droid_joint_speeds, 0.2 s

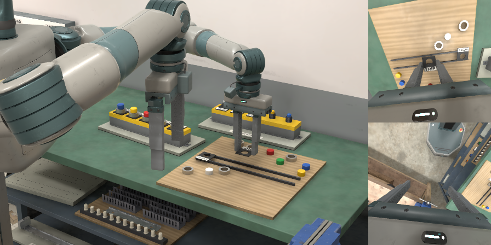R joints 113 39 -87 115 -66 98 -102, 495 -166 311, 0 0 -100, 0 100 0, 128. L joints 81 60 -83 107 85 -90 119, 569 375 77, 0 0 -100, -95 30 0, 42. Torso joints 709. Base. Camera 807 -1221 820, -24 89 -38, 97 25 0

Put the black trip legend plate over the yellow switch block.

[0.00, 0.00, 0.00, 0.00, 0.00, 0.00, 0.00, 0.00, 0.30, 0.07, 0.02, -0.10, 0.23, -0.21, -0.80, 0.75, 0.002, 0.000, 0.000, 0.00]
